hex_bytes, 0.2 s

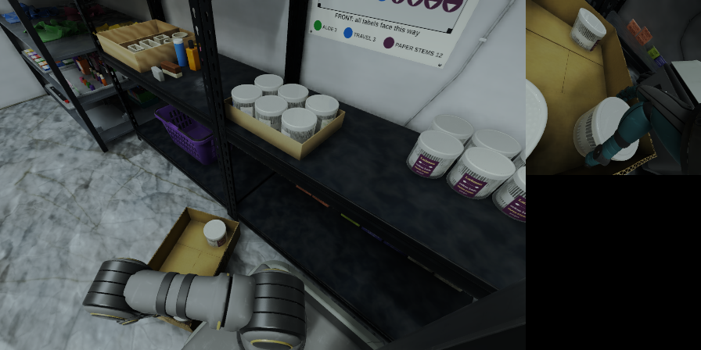R -274 912 257, 0 100 0, 84 -1 54, 81, tips 12 -18 99, 18 97 99, 3 98 100. Base. Head -48 47. Camera 988, 0 73 69, 100 0 0

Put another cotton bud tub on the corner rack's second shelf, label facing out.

7AD8007EC8008008000008017E07F67FF7E88098007FB804800800800800800
